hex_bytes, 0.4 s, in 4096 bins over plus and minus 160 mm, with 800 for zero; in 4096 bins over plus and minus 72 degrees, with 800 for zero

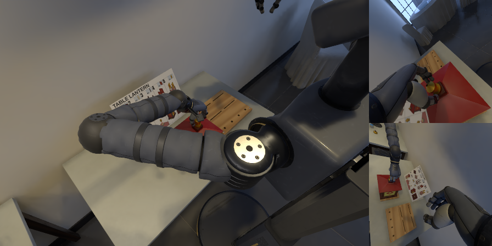R 312 336 799, 0 100 0, -100 0 5, 20, tips 15 30 124, 21 64 126, 4 65 125, -12 65 121, -27 67 109. L 56 706 554, -1 100 0, -74 -1 -68, 37, tips 15 -20 124, 23 -72 125, 6 -73 125, -10 -40 66, -22 -39 60. Base. Camera 1795, 0 79 61, 100 0 0

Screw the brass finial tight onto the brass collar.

800800800800800800CBA80080080080080080080080080080080080080080080081080E8007F68045139DA800800800800800800800800800800800800800800800800800800
